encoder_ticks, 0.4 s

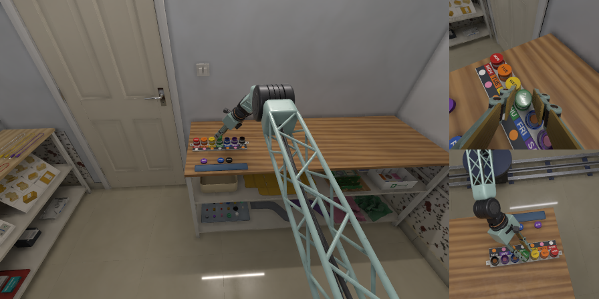R joints -1 75 47 43 41 -78, 1217 166 86, 37 45 -81, 77 -64 0, 42. Torso joints 208. Camera 66 205 870, 78 -5 -62, -6 -100 0
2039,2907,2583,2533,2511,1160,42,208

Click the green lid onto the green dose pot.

2059,2898,2661,2739,2478,948,32,208
